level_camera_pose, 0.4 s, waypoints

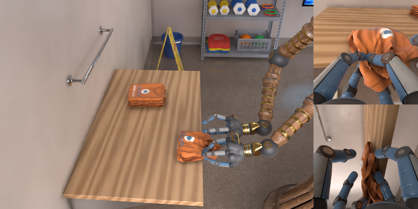R 216 1041 1235, -99 9 4, 4 70 -71, 70, tips 0 -45 179, 44 0 179, 0 45 179, -44 0 178. L 202 1067 1100, -93 31 20, -8 -70 71, 4, tips 0 14 179, 13 2 180, -2 -9 180, -14 -2 179. Base. Camera 1080, -2 57 82, 100 3 0
R554760559401509504504570429070t500500500i500500500m500500500r500500500 L551767525407531520492430571004t500500500i500500500m500500500r500500500 B500500500

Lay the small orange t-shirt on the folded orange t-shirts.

R554764555401512497511570429070m500501500 L551767525407531520492430571000t500474483i463498472m502538471r535503474
